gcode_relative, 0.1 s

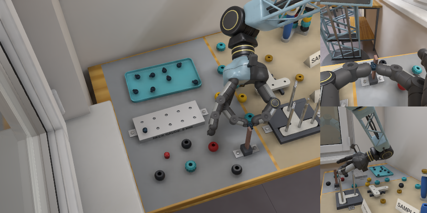R 504 188 876, -91 18 -38, 18 98 3, 7, tips 0 -16 158, 30 95 176, 0 14 162, -30 95 176. Base. Camera -47 462 1715, 62 -6 -78, -19 -98 -8

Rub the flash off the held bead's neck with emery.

G91 G1 X1.0 Y-1.1 Z0.8 A0.0 B0.0 C0.0 S0.0
